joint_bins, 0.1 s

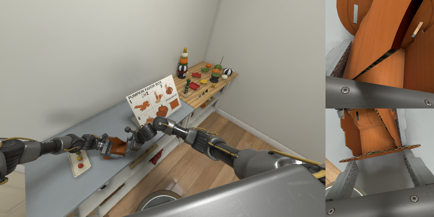R joints 39 5 -57 87 -59 -36 -131, 468 120 67, 14 64 -75, 98 -21 0, 70. L joints 68 35 -126 73 -3 45 -137, 478 170 15, -18 -83 -53, -98 21 0, 83. Torso joints 801. Base. Camera 128 -18 718, 67 -16 -72, -23 -97 0

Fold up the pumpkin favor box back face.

126 132 128 131 129 129 127 162 128 128 128 128 128 128 128 194 128 128 128 128
